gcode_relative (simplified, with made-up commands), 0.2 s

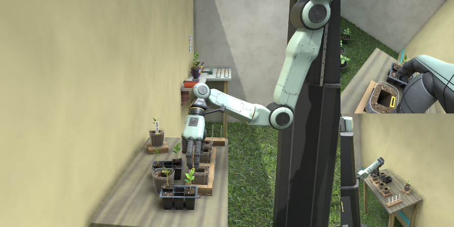R 429 -309 126, 1 0 -100, 97 23 0, 101, tips 19 -4 149, 31 116 150, 8 116 150, -14 48 80. Base. Camera 1457 215 633, -82 -51 -27, -52 85 -3

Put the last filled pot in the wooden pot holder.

G91 G1 X9.4 Y-11.9 Z9.9 A0.3 B0.3 C-15.5 S101.2
